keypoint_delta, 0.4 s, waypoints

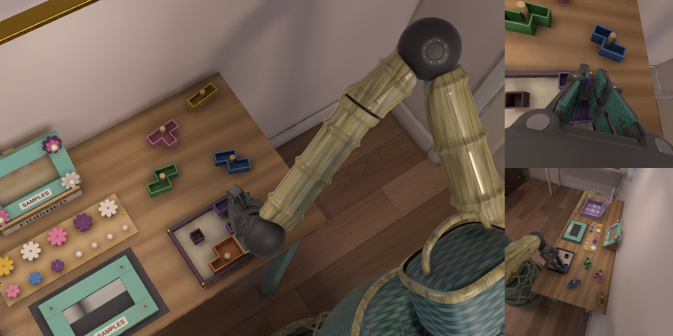R 103 1456 560, -19 77 61, 95 0 30, 12. Camera 1532, 9 91 40, 100 -10 0

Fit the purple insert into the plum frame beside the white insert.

R500511500512500504489501497
